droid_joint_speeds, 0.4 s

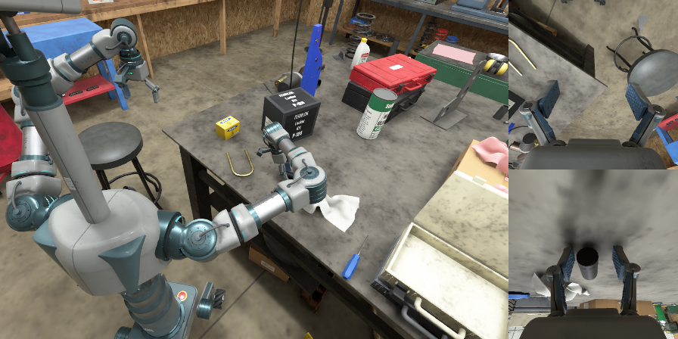R joints 116 56 -117 90 -97 95 -50, 523 -455 917, -6 -39 -92, 99 -16 0, 58. L joints 130 23 -84 75 -62 115 -120, 478 106 1222, 0 0 -100, 0 100 0, 96. Torso joints 281. Base. Camera -266 -382 1728, 69 6 -72, 15 -99 6

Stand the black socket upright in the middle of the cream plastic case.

[-0.02, 0.18, 0.14, -0.07, 0.23, -0.14, -0.22, 0.40, 0.00, 0.00, 0.00, 0.00, 0.00, 0.00, 0.00, 0.00, 0.000, 0.000, 0.000, 0.000]
